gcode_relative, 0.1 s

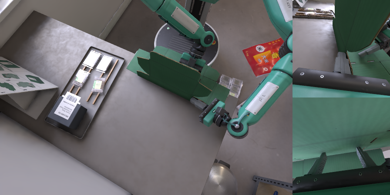R 594 117 798, 79 -6 -62, 7 100 0, 80. L 693 192 837, -32 -88 -35, -94 35 -2, 0. Base. Camera 967 138 1588, -26 -19 -95, -41 91 -7

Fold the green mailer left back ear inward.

T1 G91 G1 X-0.4 Y0.1 Z0.3
T2 G91 G1 X6.1 Y5.7 Z-4.3 A1.2 B-7.2 C-1.0 S0.1
